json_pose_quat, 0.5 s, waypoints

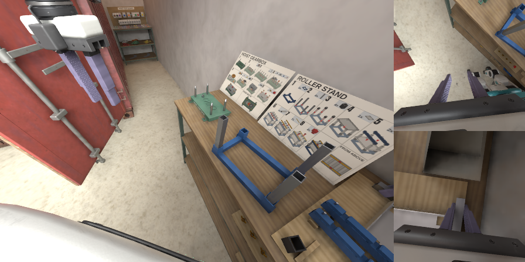R 511 -609 27, 17 15 -97, 65 -76 0, 25. L 380 340 339, 0 0 -100, 0 -100 0, 50. Base. Head 15 45. Camera 148 22 526, 68 19 -71, 27 -96 0
{"right": {"position": [0.511, -0.609, 0.027], "rotation": [0.040, -0.933, -0.343, -0.106], "gripper": 0.025}, "left": {"position": [0.380, 0.340, 0.339], "rotation": [0.002, 1.000, 0.000, 0.001], "gripper": 0.050}, "base": [0.000, 0.000, 0.000], "head": [0.270, 0.790]}

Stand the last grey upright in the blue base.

{"right": {"position": [0.510, -0.606, 0.074], "rotation": [0.043, -0.927, -0.357, -0.104], "gripper": 0.000}}
